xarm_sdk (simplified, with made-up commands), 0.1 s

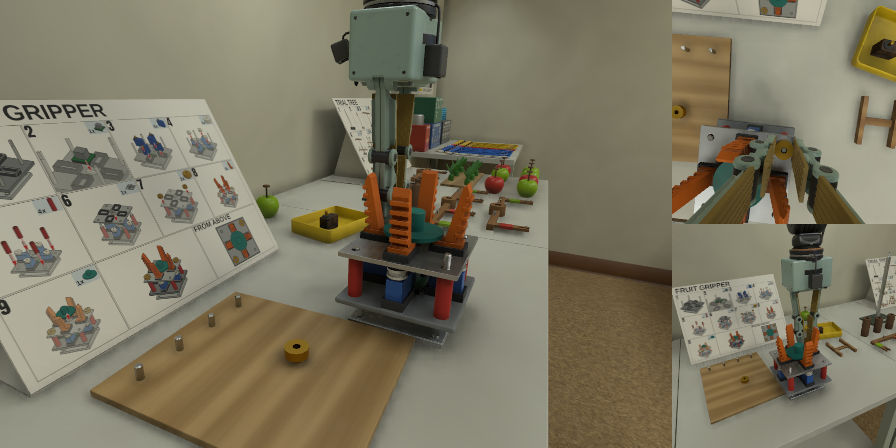R 700 -425 130, 0 0 -100, -44 -90 0, 24. Base. Camera 758 120 278, 3 -95 -31, -100 -3 2
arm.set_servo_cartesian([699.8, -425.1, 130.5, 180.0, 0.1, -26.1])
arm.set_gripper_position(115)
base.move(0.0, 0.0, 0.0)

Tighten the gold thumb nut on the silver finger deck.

arm.set_servo_cartesian([699.7, -424.9, 130.7, 180.0, 0.1, -47.6])
arm.set_gripper_position(0)
